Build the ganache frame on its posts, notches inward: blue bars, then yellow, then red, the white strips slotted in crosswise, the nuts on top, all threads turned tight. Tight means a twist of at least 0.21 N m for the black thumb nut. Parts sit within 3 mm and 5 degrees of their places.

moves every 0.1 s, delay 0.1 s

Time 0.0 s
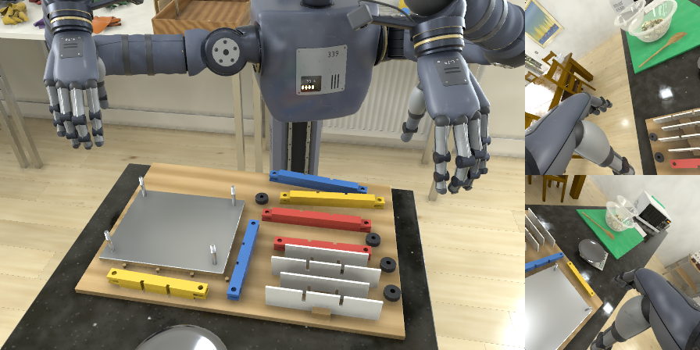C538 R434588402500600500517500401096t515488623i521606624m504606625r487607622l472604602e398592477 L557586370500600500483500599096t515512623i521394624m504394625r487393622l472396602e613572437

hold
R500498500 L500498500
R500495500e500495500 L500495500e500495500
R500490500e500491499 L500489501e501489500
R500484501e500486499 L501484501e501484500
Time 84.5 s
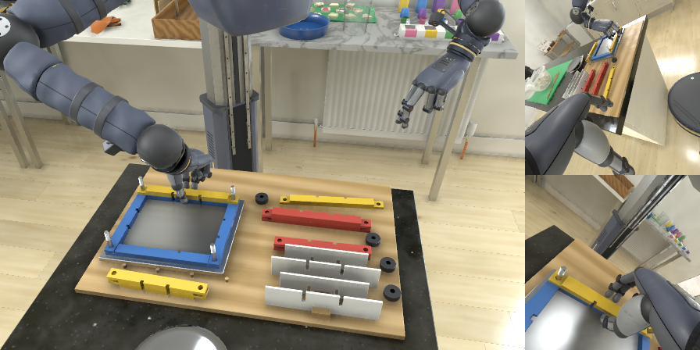C538 R460645423499600503520497598027t515526625i524568626m506567625r490540563l479538558e395565425 L590621459500600500585500552096t515512623i524395624m506394625r490460567l479461560e626566546

R500493500r500500502l500500501
R501485500
R504478500l501501501
R513475500e502494495
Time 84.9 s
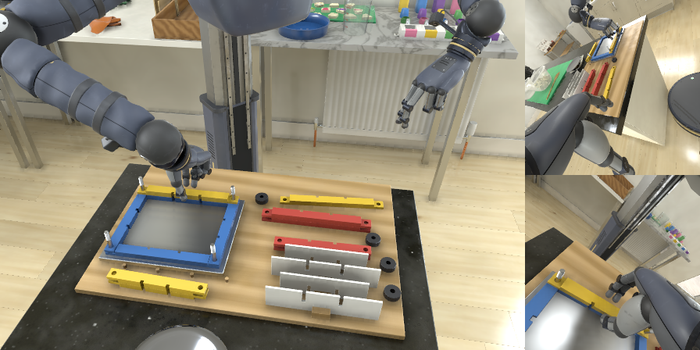C538 R460641423499600503520497598027t515526625i523568626m506567625r490540565l478538559e394562425 L590621459500600500585500552096t515512623i524395624m506394625r490460567l479461560e626566546

R525476500500499499500
R541483500500498500500
R554490500499498500500
R564496500499498500500
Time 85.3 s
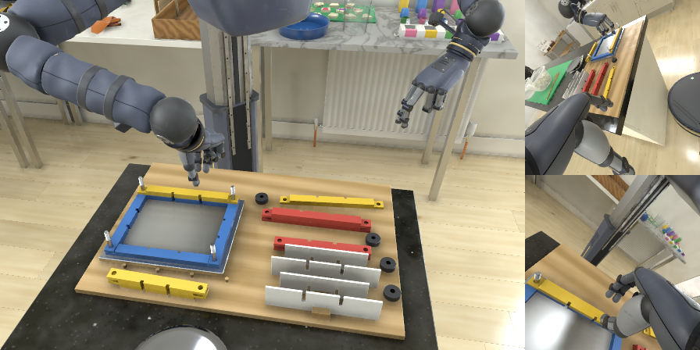C538 R473632423500600503518498598027t515526625i523568626m506567625r490540566l479539559e404571419 L589621459500600500585500552096t515512623i524395624m506394625r490460567l479461560e626566546

R568498500499497500500
R569499501499497500500
R569500501499497500500
R569500501499497499500
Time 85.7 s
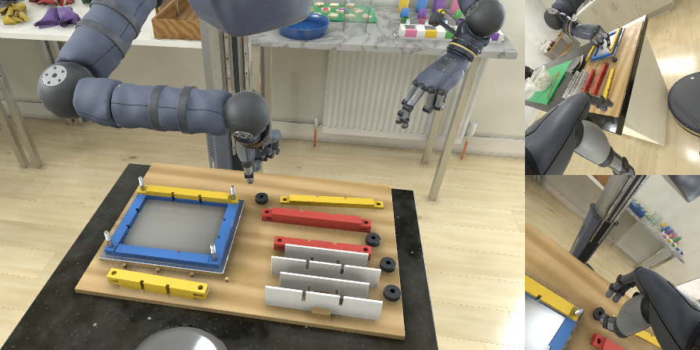C538 R502632422499600501514499599027t515526625i523568626m506567625r490540566l479539559e431586412 L590621459500600500585500552096t515512623i524395624m506394625r490460567l479461560e626566546

R567501501499497499500
R559506501e560504497
R549511501499498499500
R534517500
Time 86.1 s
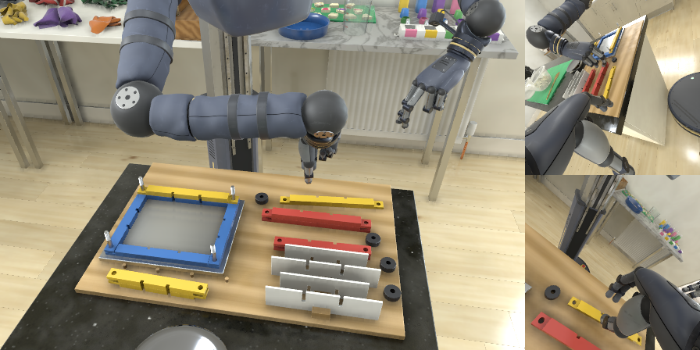C538 R529633422499600501510499599027t515526625i523568626m506567625r490540566l479539559e457589410 L590621459500600500585500552096t515512623i524395624m506394625r490460567l479461560e626566546

R520519501
R508517500
R501512500
R499507500
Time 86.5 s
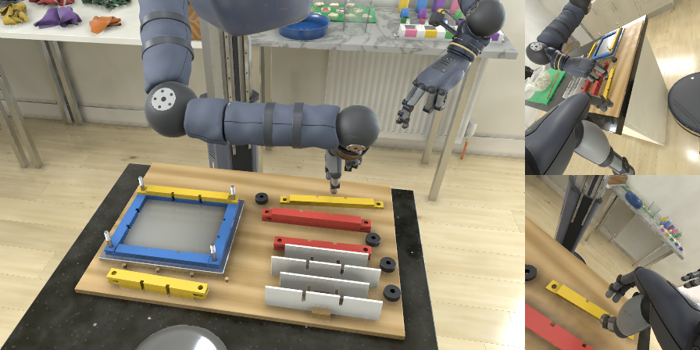C538 R537641422500600500509500600027t515526625i523568626m506567625r490540566l479539559e463591412 L590621459500600500585500552096t515512623i524395624m506394625r490460567l479461560e626566546

hold
hold
hold
R499503500
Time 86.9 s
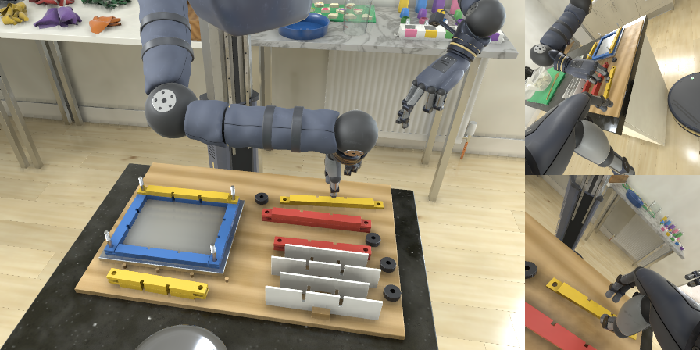C538 R537642422500600500509500600027t515526625i523568626m506567625r490540566l479539559e463591412 L590621459500600500585500552096t515512623i524395624m506394625r490460567l479461560e626566546

R499507500
R499512500500500501500
R500515500
R500516500
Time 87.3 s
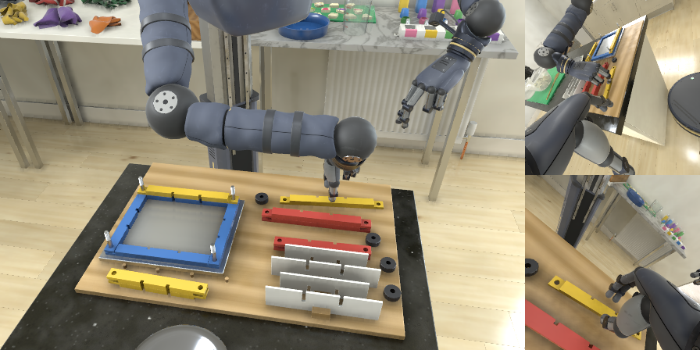C538 R537646422499600500509500600027t515526625i523568626m506567625r490540566l479539559e463592414 L590621459500600500585500552096t515512623i524395624m506394625r490460567l479461560e626566546

R500514500
R500510500
R500506500
hold
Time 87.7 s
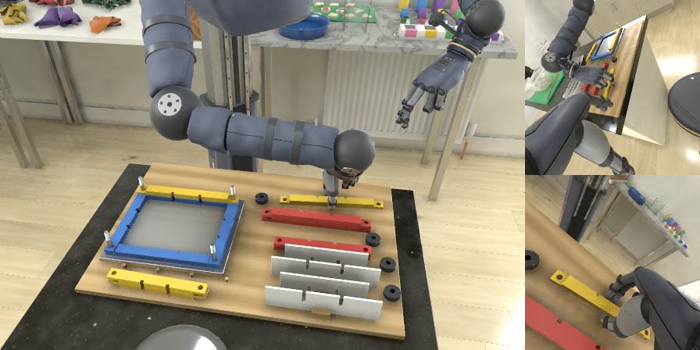C538 R537651422499600500509500600027t515526625i523568626m506567625r490540566l479539559e464594415 L590621459500600500585500552096t515512623i524395624m506394625r490460567l479461560e626566546

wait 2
Rt500506500i500495500m500495500
hold
Rt500506500i500494500m500495500
Rt500506500i500494500m500495500
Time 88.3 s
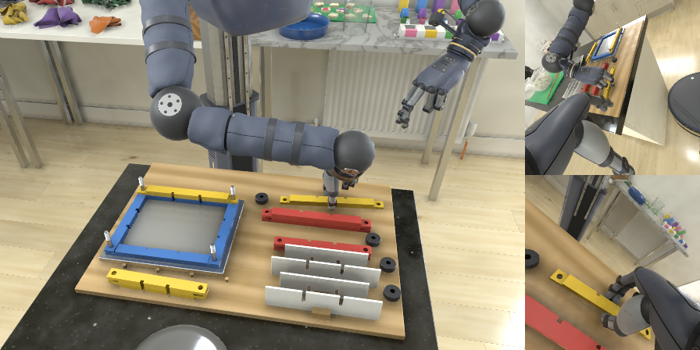C538 R537651422499600500509500600019t515529625i523564626m506563625r490540566l479539559e464594415 L590621459500600500585500552096t515512623i524395624m506394625r490460567l479461560e626566546

Rt500502500i500494500m500495500
Rt501508498i500497499m500498499
Rt502519493i499493496m500494496r500500498l500500498
Rt503530488i498489495m500490494r500500497
